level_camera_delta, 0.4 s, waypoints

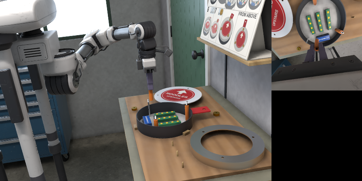R 21 387 1065, 0 100 -1, 8 -1 -100, 15. Base. Camera 564, -3 35 94, 100 10 0

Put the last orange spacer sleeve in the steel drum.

R488510551500499499485 B500500500
